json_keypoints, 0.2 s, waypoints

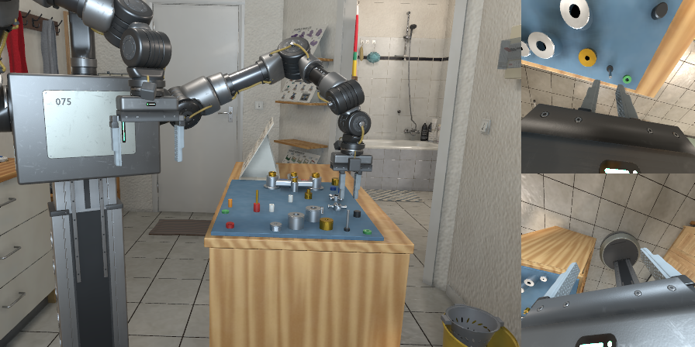R 453 61 1144, 0 0 -100, 0 -100 0, 110. L 388 655 986, 0 -1 -100, 46 89 0, 30. Base. Camera 1267 -152 1292, -85 49 -21, 50 87 3
{"right": {"points": [453.0, 60.9, 1263.8, 452.9, 125.8, 1143.8, 453.0, -4.2, 1143.9]}, "left": {"points": [388.4, 655.6, 1106.0, 399.7, 676.9, 985.9, 376.8, 633.0, 986.1]}, "base": [0.0, 0.0, 0.000]}

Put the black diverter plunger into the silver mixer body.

{"right": {"points": [452.7, 60.3, 1264.0, 452.7, 125.3, 1143.9, 452.7, -4.7, 1144.0]}, "left": {"points": [387.9, 658.3, 1094.6, 400.0, 680.3, 974.7, 376.8, 636.5, 974.6]}, "base": [0.2, 0.0, 0.000]}
